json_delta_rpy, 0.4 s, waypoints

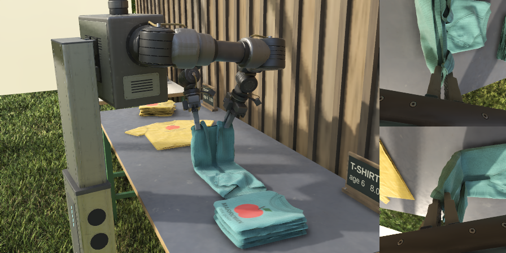R 485 42 181, -20 39 -90, -11 -92 -37, 8. L 363 65 183, -5 -39 -92, -39 -84 38, 8. Base. Camera -395 -1340 673, 44 85 -29, 88 -47 -3

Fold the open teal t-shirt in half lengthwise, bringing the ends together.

{"right": {"position": {"x": -6.1, "y": -51.4, "z": 33.0}, "rotation": {"roll": 0.0, "pitch": 0.1, "yaw": -0.7}}, "left": {"position": {"x": -5.5, "y": -52.4, "z": 33.1}, "rotation": {"roll": 7.0, "pitch": 1.7, "yaw": -9.4}}, "base": {"forward": 0.0, "left": 0.0, "turn_left": -0.1}}
